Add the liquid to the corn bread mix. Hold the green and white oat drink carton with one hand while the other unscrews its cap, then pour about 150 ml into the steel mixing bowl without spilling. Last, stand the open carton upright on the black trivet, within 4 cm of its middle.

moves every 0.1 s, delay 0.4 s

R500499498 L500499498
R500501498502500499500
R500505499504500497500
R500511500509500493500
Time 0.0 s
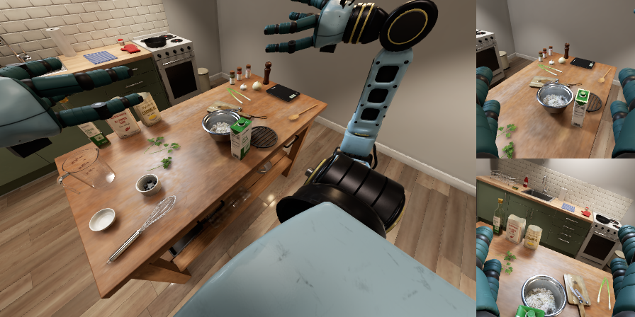C550 R525520370416507554550469581112t519434631i519566631m481566631r481434631e577589319 L443528312528514595596499472112t519566631i519434631m481434631r481566631e397578220

R500517501513499490500 L500500498
R499524502518499486500
R498531504522498483500
R498539506526498478500
R498547508530497474500
R498553508534496471500
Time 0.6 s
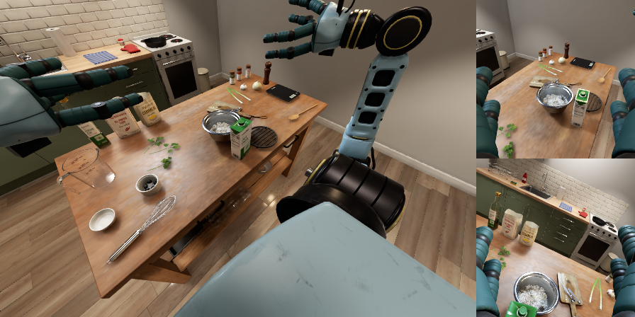C550 R525526370417508555545453576112t519434631i519566631m481566631r481434631e575593316 L443528312528514595596499472112t519566631i519434631m481434631r481566631e397578220

R497557509536495468500
R497559508537494467500
R497560508537493466500
R497561506537492466500
R497561506536491465500
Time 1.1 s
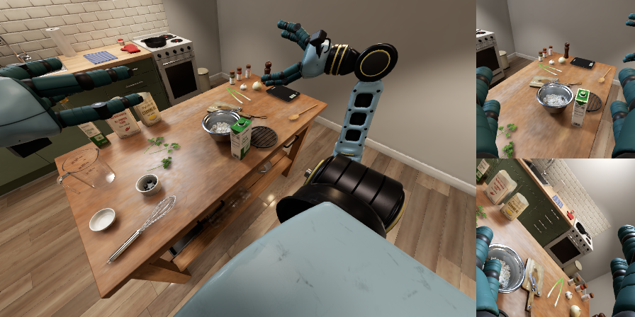C550 R524543374418513556522417551112t519434631i519566631m481566631r481434631e571605306 L443528312528514595596499472112t519566631i519434631m481434631r481566631e397578220

R496561504536489465500
R496561504535488465500
R496561503535487465500
R496561502535486465500
R496560500534484466500
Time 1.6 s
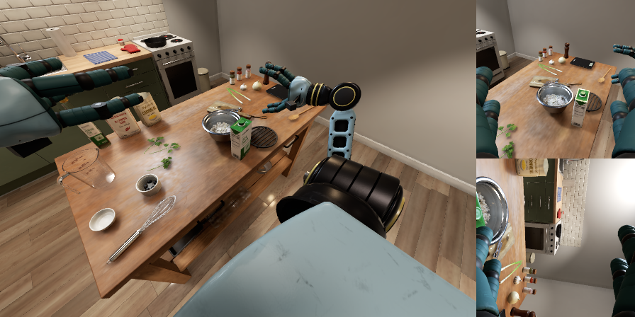C550 R523572378421523556468405494112t519434631i519566631m481566631r481434631e567612291 L443528312528514595596499472112t519566631i519434631m481434631r481566631e397578220

R496558499533483467500
R496553498530484470500
R497548498527485473500
R497541498523486477500
R498534497519488481500
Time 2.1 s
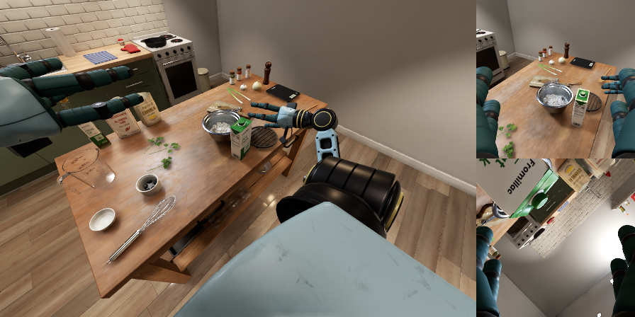C550 R521599380423534554437447443112t519434631i519566631m481566631r481434631e568613281 L443528312528514595596499472112t519566631i519434631m481434631r481566631e397578220

R498526497515490485500
R499519497511493489500
R499512498508495493500
R499506498504498496500
hold
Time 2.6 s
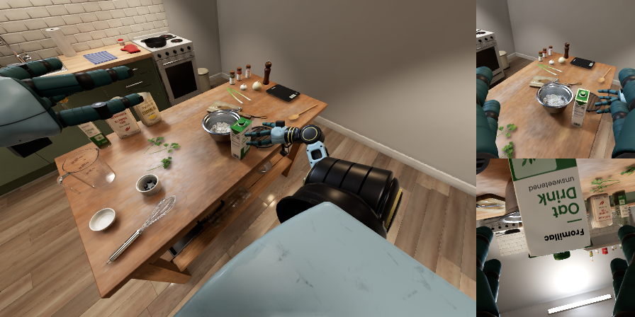C550 R520615379425540552439488421112t519434631i519566631m481566631r481434631e569613277 L443528312528514595596499472112t519566631i519434631m481434631r481566631e397578221

R500499499
hold
hold
hold
hold
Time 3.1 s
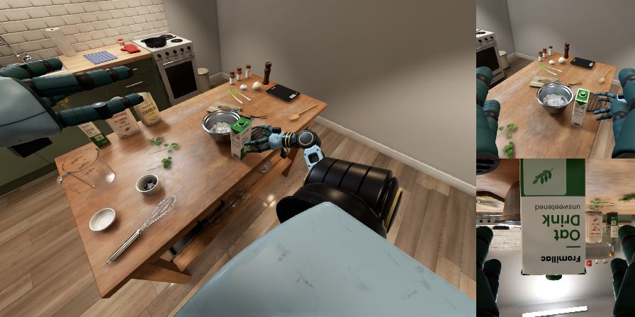C550 R519620379425542551443500418112t519434631i519566631m481566631r481434631e569613276 L443528312528514595596499472112t519566631i519434631m481434631r481566631e397578220

R500498498
hold
R500498497
hold
hold
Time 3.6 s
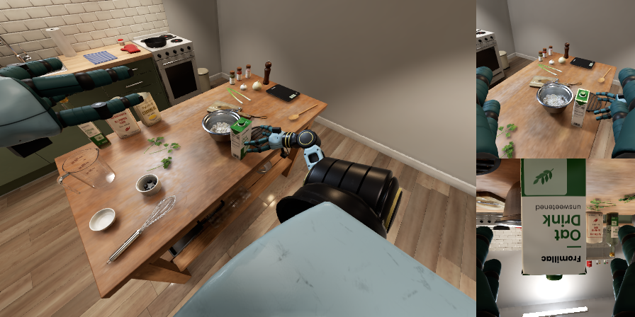C550 R519620379426542552443500418112t519434631i519566631m481566631r481434631e569613276 L443528312528514595596499472112t519566631i519434631m481434631r481566631e397578220

hold
R494503503
R487507508
R479511514
R474513517
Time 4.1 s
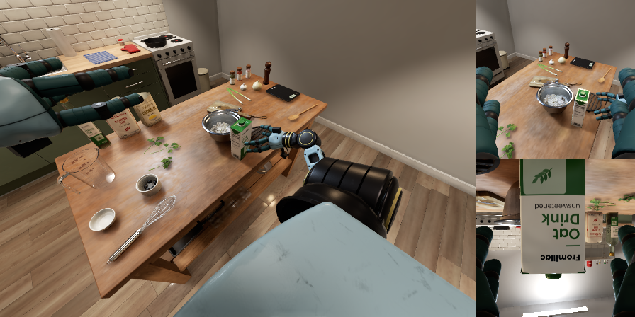C550 R519619379426542552443500418112t519434631i519566631m481566631r481434631e570613276 L443528312528514595596499472112t519566631i519434631m481434631r481566631e397578220

R472515518
R472515517
R476513515
R481510511
R489505506
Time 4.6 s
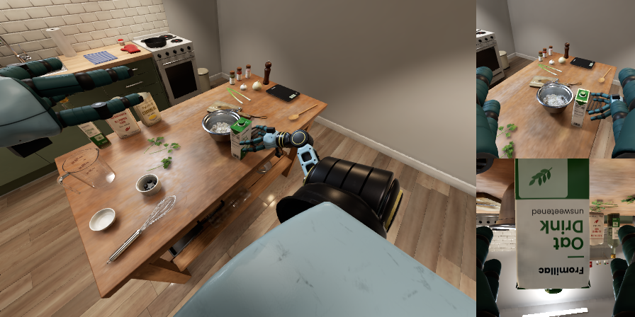C550 R511624385425542551443500418112t519434631i519566631m481566631r481434631e566614282 L443528313528514595596499472112t519566631i519434631m481434631r481566631e397578221

hold
hold
Rt500506500i500494500m500494500
Rt500512500i500488500m500488500
Rt500512500
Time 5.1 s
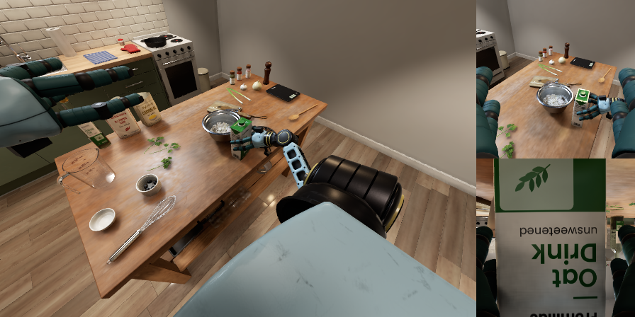C550 R504628390425542551443500418112t519434631i519566631m481566631r481434631e562615287 L444528312528514595596499472112t519566631i519434631m481434631r481566631e397578220

R499499499t500511499i500489499m500489499
Rt500496500i500489500m500489500
Ri500489500m500489500
Ri500494500m500488500
Rt500507500i500497500m500497500r500505502
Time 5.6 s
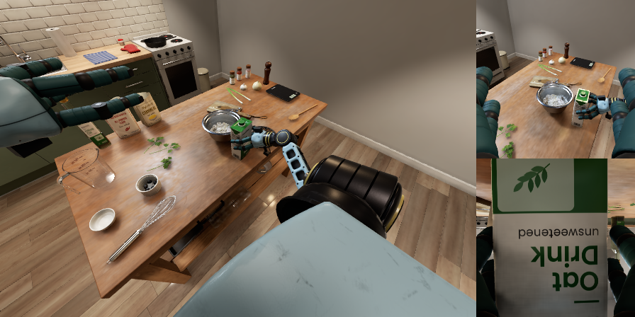C550 R504628390426542552443500418094t519445631i519555631m481555631r481434631e562615287 L444528312528514595596499472112t519566631i519434631m481434631r481566631e397578220

Rt500513501i500491501m500492501r500513504
Rt500516501i500484500m500485500r500520505
Ri500481500m500481500
Rt500512501r500510503
Rr500507502
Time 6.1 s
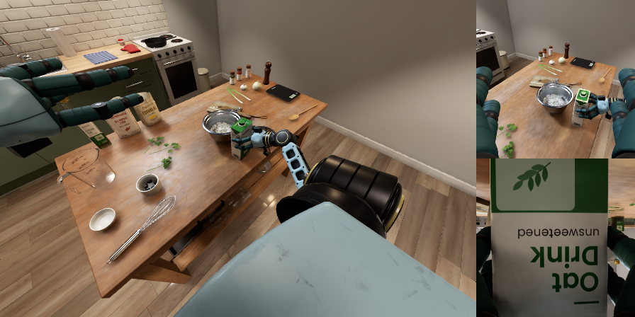C550 R502625389426542552443500418087t519444631i519547631m481546631r481435631e560612286 L442525312529514595596499471112t519566631i519434631m481434631r481566631e394574221

Rm500483500
hold
hold
R500490498
R499480497500499500500e500499504
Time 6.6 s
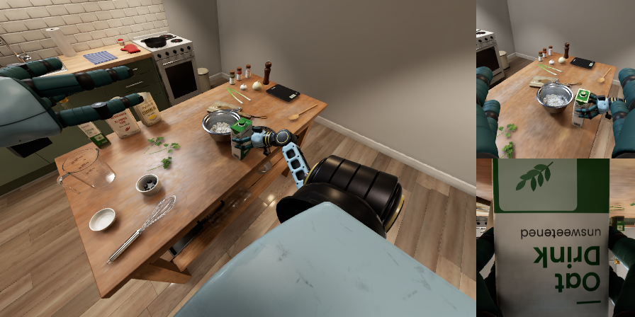C550 R504628390425542552443500418083t519447631i519547631m481546632r481443634e562615287 L444528312528514595596499472112t519566631i519434631m481434631r481566631e397578220

R493467489500496500500
R485463478500492500500
R475470463501487500500r500507502
R467483452501482500500 Lt500499500i500501500m500501500r500499500
R462493446500479501500 L501503499498501502500t500495502i500507503m500507503r500493503
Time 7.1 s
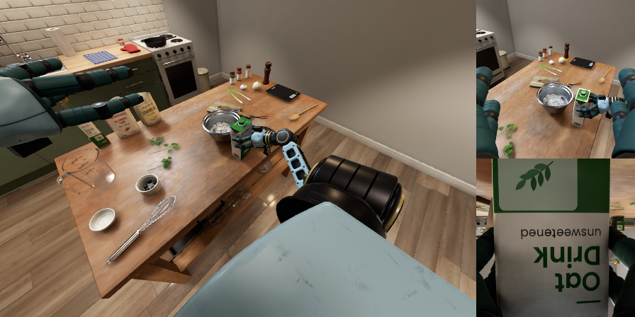C550 R503625389425543551444500417083t519447631i519547631m481546632r481443634e562615288 L443528313528514595596499472112t519566631i519434631m481434631r481566631e397578220

R459497444500478501500e500502491 L501509501496502505500t500496500i500505500m500505500r500495500
R459498443500478501500r500506501e498502493 L503516504492504510500t500490503i500515504m500515504r500485504
R459499443500478500500e497502495 L504523506489506514500t500498499i500501499m500501499r500499499
R459499442500478500500e497501499 L505531508486509518500t500498498i500501498m500501498r500499498
R459498442500478500500e496502502 L506539510483511522500t500495498i500504497m500504497r500496497
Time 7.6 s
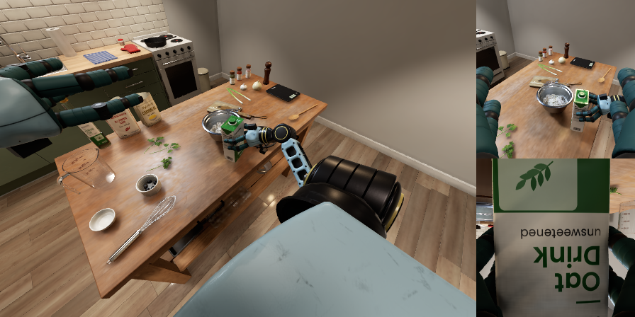C550 R490617370415543531465500406083t519447631i519547631m481546632r481443634e565614285 L444529313529516594596500471108t519562632i519438632m481438632r481562632e396577220

R458498442500478501500e494502505 L507546513480515527500t500495500i500502500m500502500r500498500
R458498443500478501500e491503507 L507551514477519530500t500490502i500514502m500514502r500486502
R458499443500477501500e488503510 L508556514475523532500t500496500i500504500m500504500r500496500
R461500445500478500500e485503511 L508558513474525533500t500490499i500508499m500508499r500492499
R468507455500482500500 L507558511474528533500t500492499i500506498m500506498r500494498
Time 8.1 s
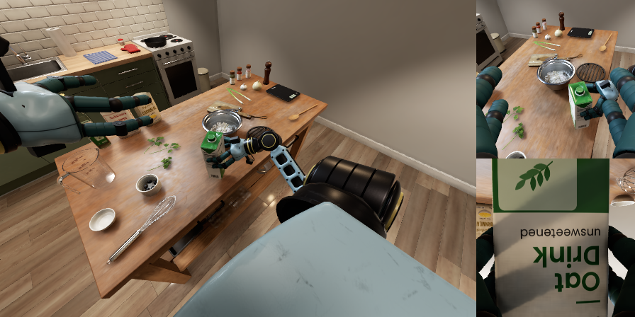C550 R474617349410543507492500400083t519447631i519546632m481545632r481443633e564615284 L446542316532539586590515460095t519556631i519445631m481445631r481555631e396571224

R477514467500487500500 L506557509474529532500t500490500i500509499m500509499r500491499
R488520480 L504554506475529529500t500488500i500510500m500510500r500490500
R495519490 L503551505476528526500t500488500i500512500m500512500r500488500
R499514496 L501545503478526522500t500489500i500512500m500512500r500488500
L500538502480523519500t500495500i500512500m500512500r500488500
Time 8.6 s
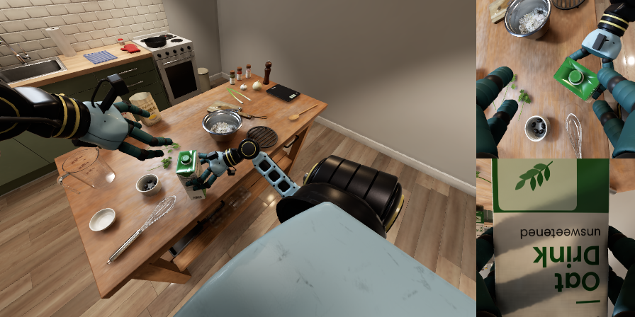C550 R458618327412543481522500402083t519447631i519546632m481545632r481443633e559616286 L449567322528580552557530424072t519543631i519455631m481455631r481545631e402560237

L499531501483519515500t500495500i500505500m500505500r500495500
L499524500486515512500t500494500i500506500m500506500r500494500
L499518500490511509500t500496499i500506499m500506499r500494499
L499512499494508506500t500488496i500520494m500520494r500480494
R501498498 L500506499497504503500t500499500i500503500m500503500r500497500
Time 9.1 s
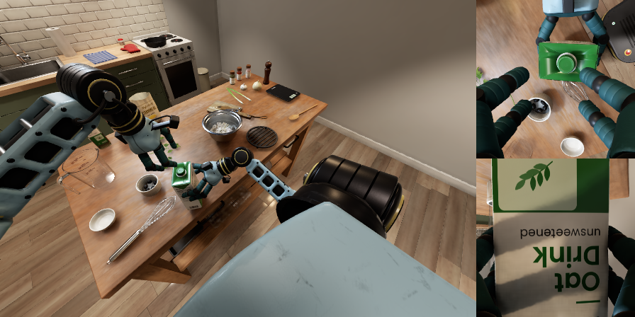C550 R455625323412542477526500403083t519447631i519546632m481545632r481443633e559617285 L449589324508599511511510401041t519528631i519472631m481472631r481528631e415554249

Rt499513501m500483499 Lt500493499i500509498m500509498r500491498
Lt500504502i500493502m500493502r500507502
hold
hold
hold
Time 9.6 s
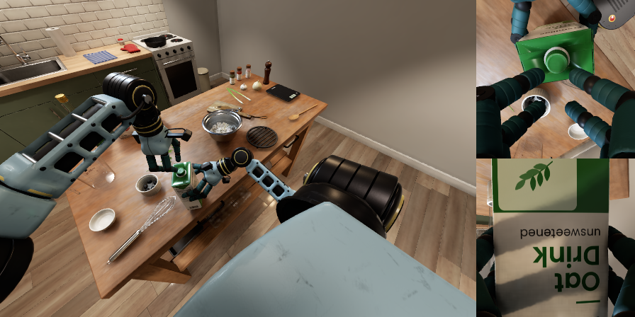C550 R455625323413542477526500403083t519447631i519546632m481545632r481443633e559617285 L448595324501600500500500400021t519520630i519483629m481483629r481517629e421553253

hold
L500499496
hold
hold
hold
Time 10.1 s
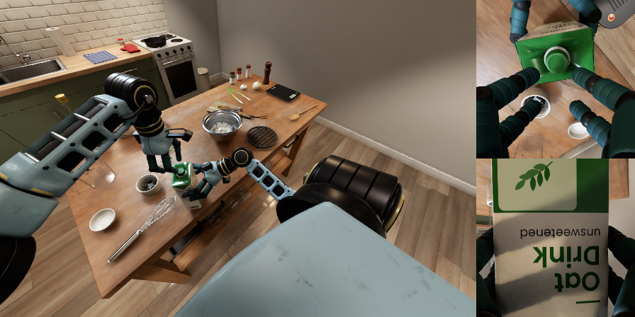C550 R455625323413543477526500403083t518447631i519546632m481545632r481443633e559617285 L448595324500600500500500400029t519523631i519477631m481477631r481523631e422553253

hold
L501499498
R500501498
R500503498
R500505498
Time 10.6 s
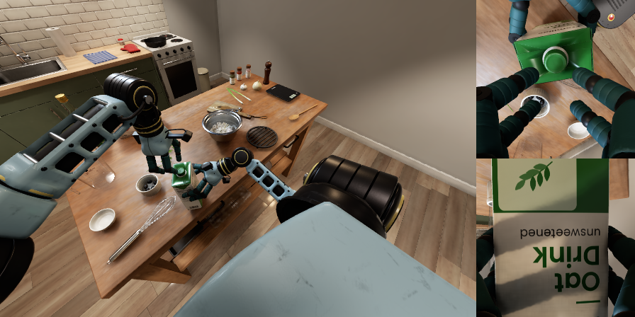C550 R455625323413543477526500403083t518447631i519546632m481545632r481443633e559617285 L448595324501600500500500400030t519523631i519477631m481477631r481523631e421553253

R501506498
R501506498
R501506498
R500505498
R500506498
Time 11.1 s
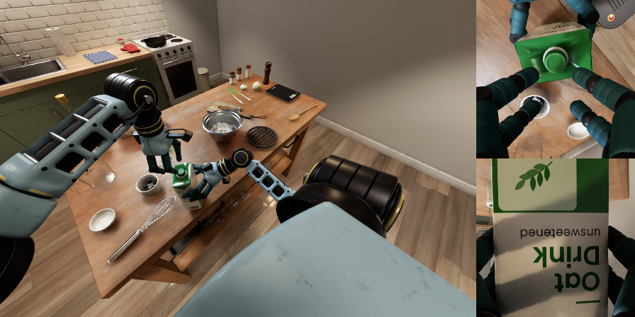C550 R455627323412542477526500403083t518447631i519546632m481545632r481443633e559617284 L449595324501600500500500400030t519523631i519477631m481477631r481523631e421553253

R500498498
R500498499
hold
hold
hold
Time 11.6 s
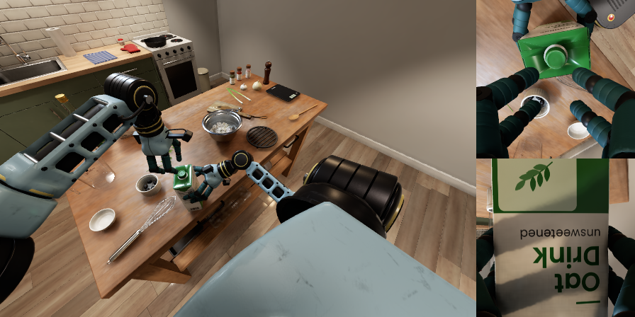C550 R455629323412542477525500403083t518447631i519546632m481545632r481442633e559617284 L449594324500600500500500400030t519523631i519477631m481477631r481523631e421553253

hold
L500503497t500497500i500502500m500502500r500498500
L500506497t500495499i500506499m500506499r500494499
L499509497t500486495i500521493m500521493r500479493
L499509496t500495500i500504500m500504500r500496500
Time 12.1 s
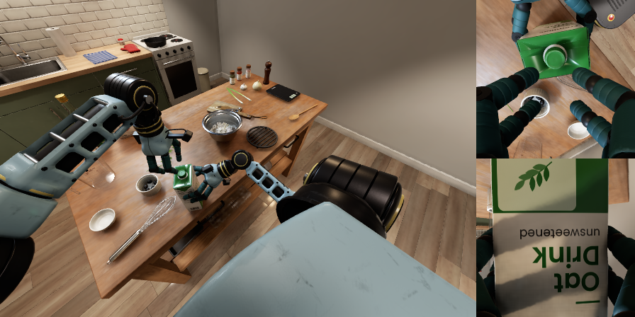C550 R455628323413543477526500403083t518447631i519546632m481545632r481442633e559617284 L449595324501600500500500400030t519523631i519477631m481477631r481523631e421553253

L499508497t500500501i500500501m500500501r500500501
L500506497t500496499i500506498m500506498r500494498
L500506498t500501501i500497502m500497502r500503502
L500507498t500495499i500507498m500507498r500493498
L500508498t500503502i500495503m500495503r500505503
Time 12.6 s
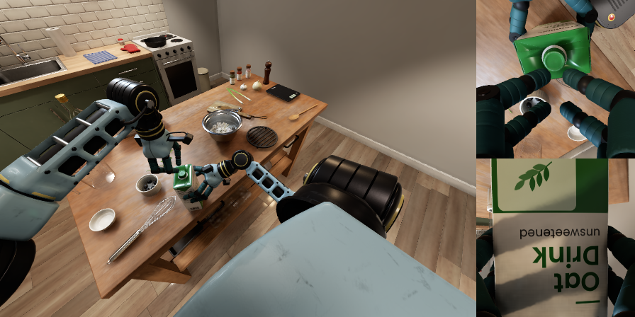C550 R455628323413543477526500403083t518447631i519546632m481545632r481442633e559617284 L448598323500600500500500400009t519514630i519488629m481488629r481512629e420555253

L500508498i500496502m500496502r500504502
Li500495502m500495502r500505502
L500503498
hold
hold
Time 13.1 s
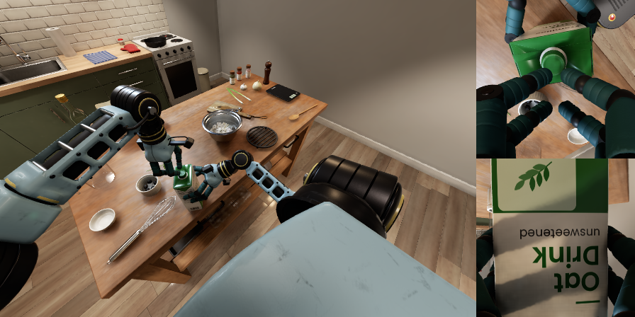C550 R455628323413543477526500403083t518447631i519546632m481545632r481442633e559617284 L448601323500600500500500400011t519514631i519487631m481487631r481513631e420556252

hold
hold
L500500498
L500501498
L500502498
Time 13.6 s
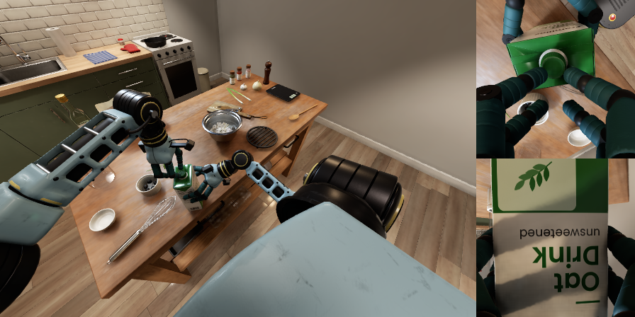C550 R455628323413543477526500403083t518447631i519546632m481545632r481442633e559617284 L448602323501600500500500400014t519515631i519485631m481485631r481515631e420557252

L500503498
hold
hold
hold
hold
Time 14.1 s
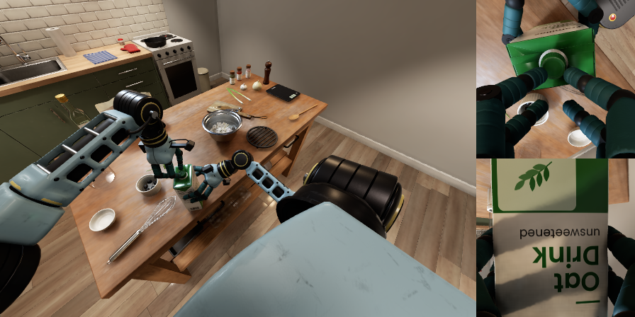C550 R455628323413543477526500403083t518447631i519546632m481545632r481442633e559617284 L448603323501600500500500400014t519515631i519485631m481485631r481515631e420557252

L501500498
L501501498
L500502498
L500502497
hold
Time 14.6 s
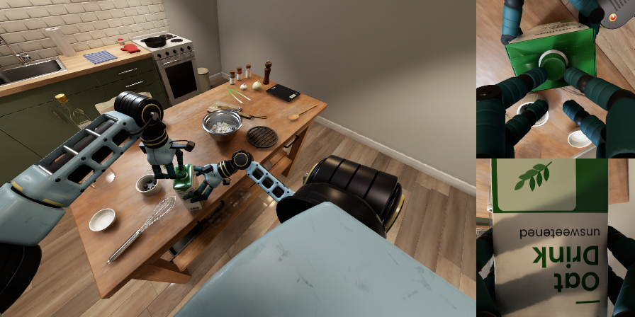C550 R455628323413543477526500403083t518447631i519546632m481545632r481442633e559617284 L448603323501600500500500400014t519515631i519485631m481485631r481515631e420557252

hold
hold
L500502498
Li500499501
hold
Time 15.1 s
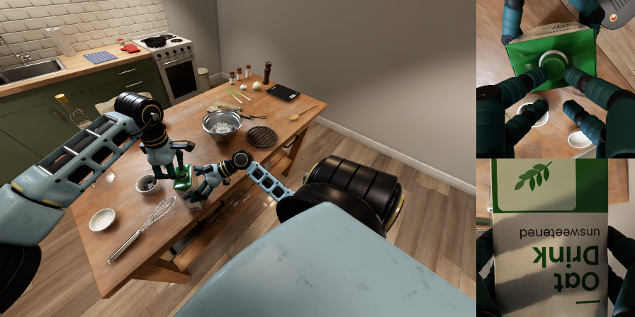C550 R455628323412542477526500403083t518447631i519546632m481545632r481442633e559617284 L448604323501600500500500400014t519515631i519485631m481485631r481515631e420557252

hold
hold
Li500498501
hold
hold
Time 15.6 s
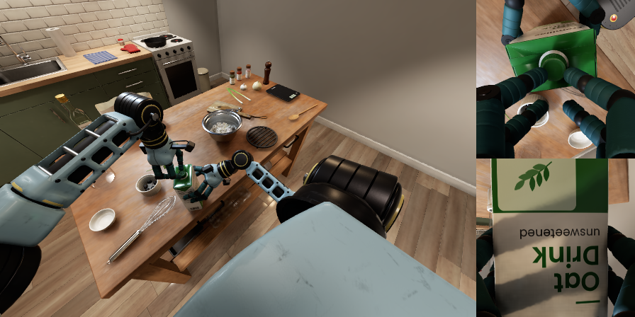C550 R455628323412542477526500403083t518447631i519546632m481545632r481442633e559617284 L448604324501600500500500400014t519515631i519485631m481485631r481515631e420557252

L500501498
L500500498
hold
L500500499
Li500498502
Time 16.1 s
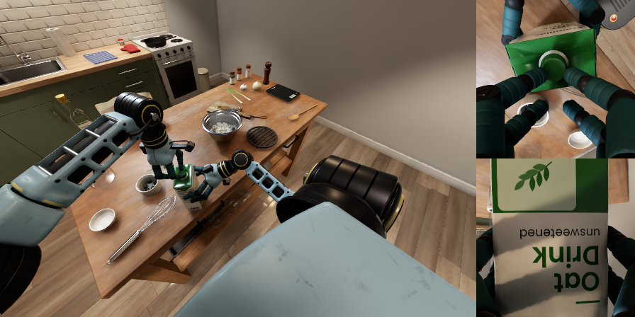C550 R455628323412542477526500403083t518447631i519546632m481545632r481442633e559617284 L448604324501600500500500400014t519515631i519485631m481485631r481515631e420557252

hold
Li500497502
L500501498
Li500496501
hold
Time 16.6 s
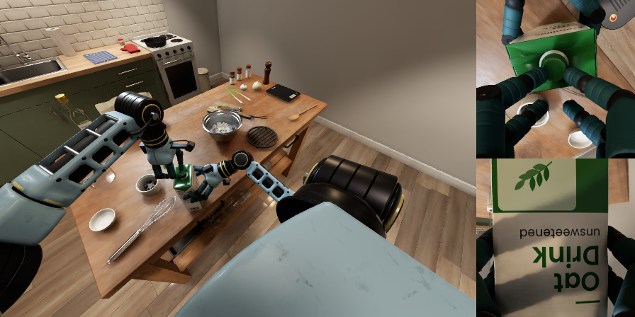C550 R455628323412542477526500403083t518447631i519546632m481545632r481442633e559617284 L448603324501600500500500400013t519515631i519486631m481485631r481515631e420557252

Li500495501
L500502498
hold
L500502498i500495501
hold
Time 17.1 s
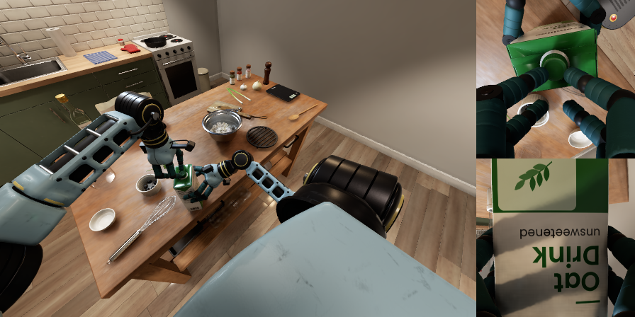C550 R455628323412542477526500403083t518447631i519546632m481545632r481442633e559617285 L448603324501600500500500400013t519515631i519486631m481485631r481515631e420557253

hold
L500503498t500494500i500502501m500505500r500495500
L500506498i500503501
L500508498t500494500i500503501m500505500r500495500
L499510498t500493499i500504500m500505500r500495500
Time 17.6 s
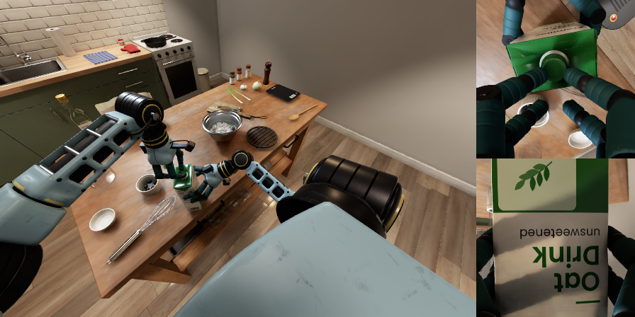C550 R455628324412542477526499403083t518447631i519546632m481545632r481442633e559617285 L448604324501600500500500400014t519515631i519485630m481485631r481515631e420557253

Lt500492499i500505500m500505500r500495500
L498511500t500492499m500505500r500495500
Li500501500m500503500r500497500
Lt500485493i500518492m500516491r500484491
Lt500475485i500533480m500531478r500469478
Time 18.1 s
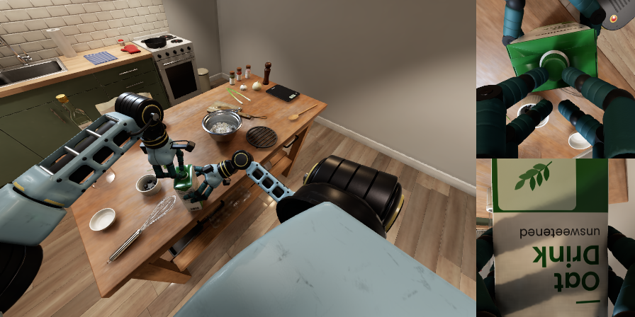C551 R460632324412542477525500403083t518447631i519546632m481545632r481442633e563621286 L454607325502600501499501400011t519513633i519486631m481492631r481508631e425561254

Rt500513502i499483500m499485500r500507502 Lt500469478i500543468m500539466r500461466
Ri499483500m499484499 Lt500469479
L498511500t500469480i500542469m500537468r500463468
hold
hold
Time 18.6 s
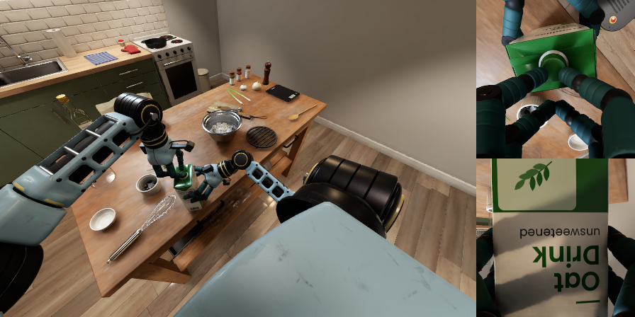C550 R456629323412542477525500403083t519447631i519546632m481545632r481442633e559617284 L449604323502600501500501400009t519511631i519486630m481495630r481505630e420558252

hold
hold
L498511499499496502500
L499512498499488502500
L499511497499481502500
